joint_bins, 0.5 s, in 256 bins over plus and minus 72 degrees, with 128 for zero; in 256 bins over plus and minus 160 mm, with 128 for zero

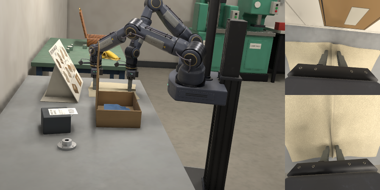R joints -27 56 -8 108 -28 26 37, 406 -42 813, 0 0 -100, 21 -98 0, 20. L joints -17 79 2 49 -25 60 43, 612 -8 813, 0 0 -100, 20 -98 0, 30. Torso joints 547. Base. Camera 157 2003 1392, 8 -96 -28, -99 -10 8

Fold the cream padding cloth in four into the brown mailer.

128 128 128 128 128 128 128 12 128 128 128 128 128 128 128 19 128 128 128 128
